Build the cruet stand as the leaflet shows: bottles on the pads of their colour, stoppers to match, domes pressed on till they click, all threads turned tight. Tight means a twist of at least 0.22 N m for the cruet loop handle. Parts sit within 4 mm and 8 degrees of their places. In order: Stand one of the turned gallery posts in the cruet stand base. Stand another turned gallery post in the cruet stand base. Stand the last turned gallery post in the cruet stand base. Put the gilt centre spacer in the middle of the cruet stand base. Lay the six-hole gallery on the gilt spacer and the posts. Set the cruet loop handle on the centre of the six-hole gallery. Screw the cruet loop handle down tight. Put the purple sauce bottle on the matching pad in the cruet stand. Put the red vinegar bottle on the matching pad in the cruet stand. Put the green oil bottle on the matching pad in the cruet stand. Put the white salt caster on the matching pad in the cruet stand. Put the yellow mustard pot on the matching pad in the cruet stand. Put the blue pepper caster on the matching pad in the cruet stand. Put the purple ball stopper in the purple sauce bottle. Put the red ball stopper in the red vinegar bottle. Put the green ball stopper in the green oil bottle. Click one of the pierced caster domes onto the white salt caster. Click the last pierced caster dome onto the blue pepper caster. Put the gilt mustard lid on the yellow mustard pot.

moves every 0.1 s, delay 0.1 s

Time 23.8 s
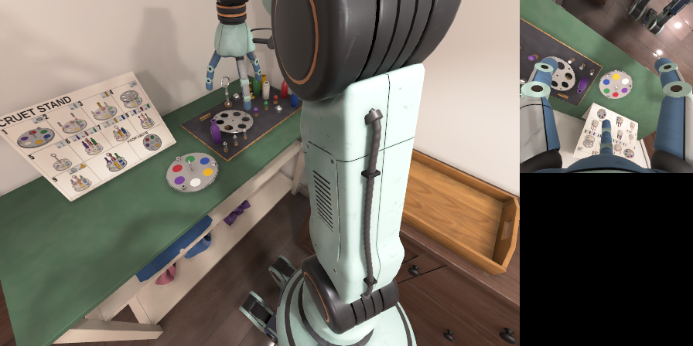C552 R486570378499600500435500424142t500418647i571541647m429541647e519512298

hold
R500497500
R500491500e500492500
R500483500e501483500
R499477500e501479500
R499475501e500480501
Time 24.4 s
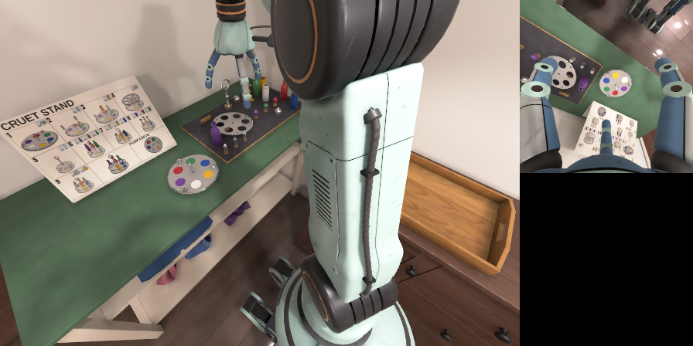C552 R486569379499600500435500424142t500418647i571541647m429541647e519513299

R500477500e500480501
R500478500e501479500
R500479500e501478500
R500481500e501478500
R500485500e501478499
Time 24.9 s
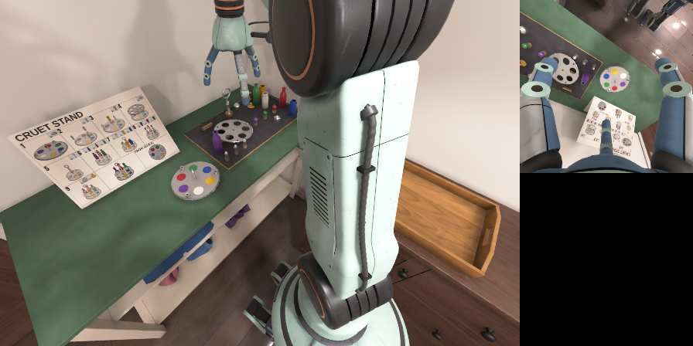C552 R485567379499600500435500424142t500418647i571541647m429541647e518513299

Re500483499
hold
R501501500
hold
hold
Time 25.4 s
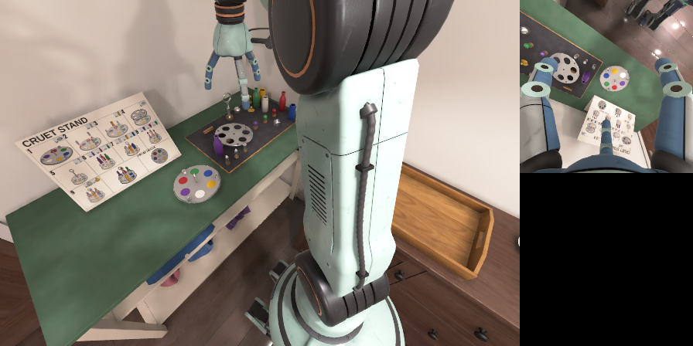C552 R485570379499600500435500424142t500418647i571541647m429541647e518511299

hold
B505498499
B515495498
B529490497
B541485496
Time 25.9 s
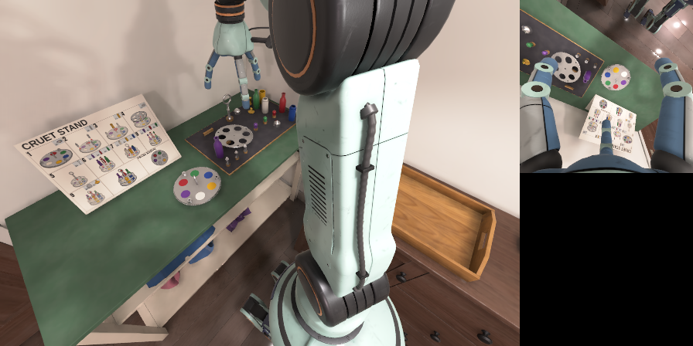C551 R485569380499600501435500424142t500418647i571541647m429541647e518511299

B549482495
B555481494
B556480494
B552481494
B545484495
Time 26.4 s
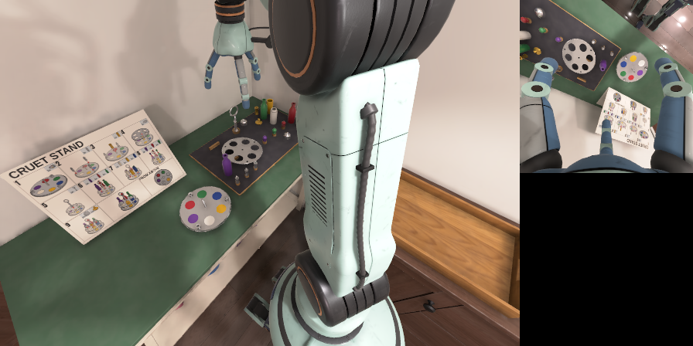C552 R485570379499600500435500424142t500418647i571541647m429541647e520511296

B535487496
B524491497
B511496499
hold
hold
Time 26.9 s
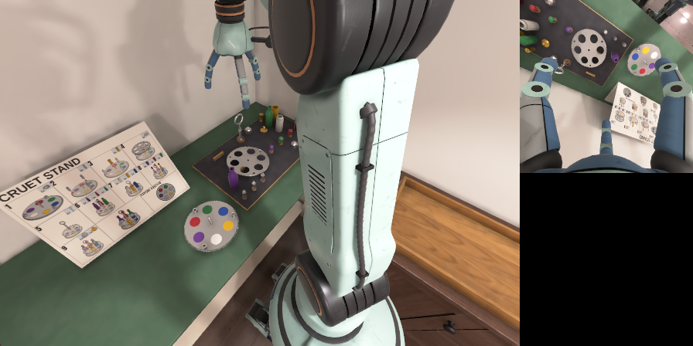C552 R485570379500600500435499424142t500418647i571541647m429541647e519511298

hold
hold
hold
hold
hold
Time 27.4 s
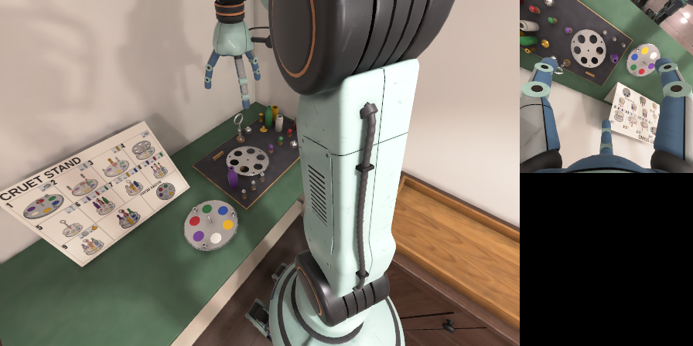C552 R485570379499600500435500424142t500418647i571541647m429541647e518511299

R500511494t500509500i492495500m508495500
R499524488t500512500i490494500m510494500
R499536480500499500500t500511500i491495500m509495500
R499544476t500508499i491495499m509495499
R499549474500499500500t500506500i491495500m509495500
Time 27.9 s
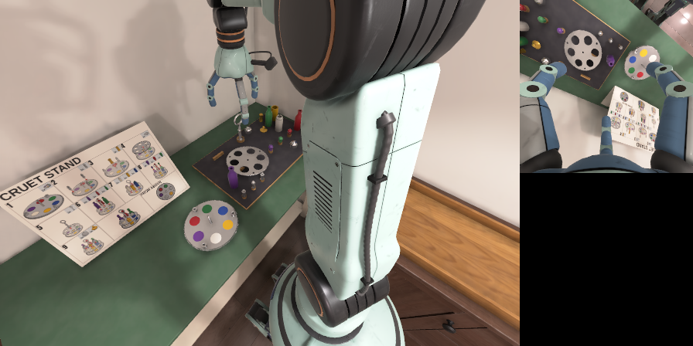C552 R485582373499600500436500423123t500431647i560535647m440535647e519510295

R499552474t500505500i491495500m509495500
R499554477500499500500t500506500i490494500m510494500
R499555480500499500500t500507500i490494500m510494500
R499555485500499500500t500508500i490494500m510494500
R500557489t500508500i490494500m510494500
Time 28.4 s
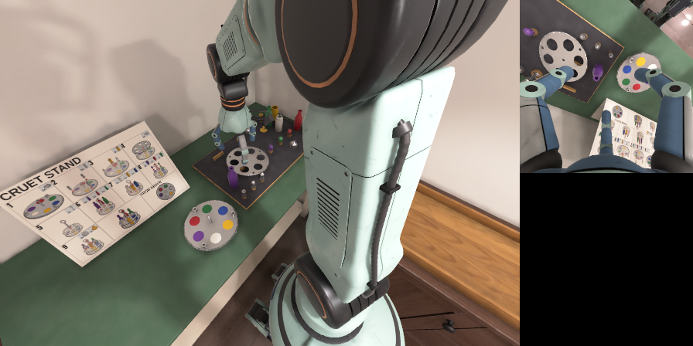C552 R484612361500600500437500422093t500441647i545526647m455526647e520509292

R500558493t500508500i490494500m510494500
R500559496500499500500t500508500i489494500m511494500
R500557499t500508500i489494500m511494500
R500552500t500512500i489494500m511494500
R500539500t500512500i495497500m505497500
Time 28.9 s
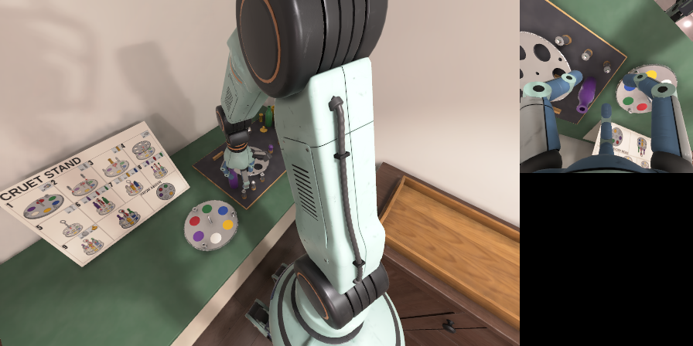C552 R484644358500600499438500422060t500454647i530517647m470517647e512515305

R500526499t500512500i495497500m505497500
R500513500t500512500
R500505500t500504499i493496498m507496498
R500502500t500511495i483490492m517490492
Rt500504499i496498499m504498499
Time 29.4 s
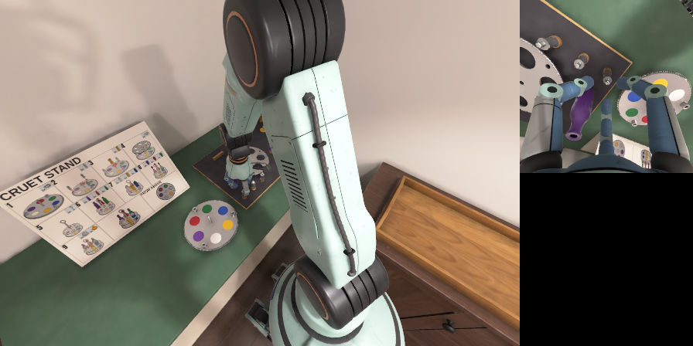C552 R484654358500600500438500422036t500470646i521512646m479512646e507520313

Rt500510497i492495496m508495496
Rt500496502i507504503m493504503
Rt500497502i508505503m492505503
hold
hold
